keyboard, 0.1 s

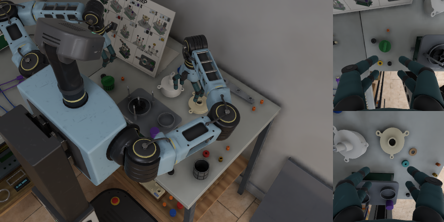R 82 1081 892, -6 99 -8, 76 0 -65, 78, tips 18 -47 131, 19 47 131, -19 47 131, -19 -47 131. L -255 1029 1014, 0 100 0, 73 0 -69, 42, tips 18 29 131, 19 -29 131, -19 -29 131, -19 29 131. Base. Camera 1230, 0 81 59, 100 0 0

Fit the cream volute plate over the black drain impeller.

R> d4 f5 w2 l1 z4 thumb 0 -4 0 index 0 3 0 middle 0 3 -1 ring 0 -3 -1 L> x1
